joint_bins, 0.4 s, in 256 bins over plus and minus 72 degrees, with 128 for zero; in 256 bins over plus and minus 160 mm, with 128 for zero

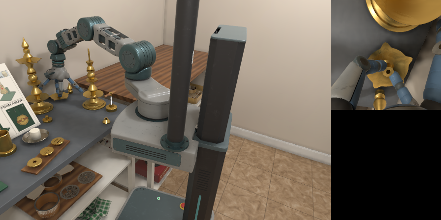R joints 42 -26 67 56 -11 54 31, 701 -215 -9, 8 9 -99, 79 -62 0, 15, tips 0 -11 157, 116 0 144, 0 23 157, -117 0 145. Torso joints 593. Base. Camera -184 729 579, 24 -84 -49, -95 -30 6

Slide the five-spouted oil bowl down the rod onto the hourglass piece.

128 128 125 130 128 130 129 0 128 128 128 121 128 132 128 128 127 135 128 133 128 128 128 128
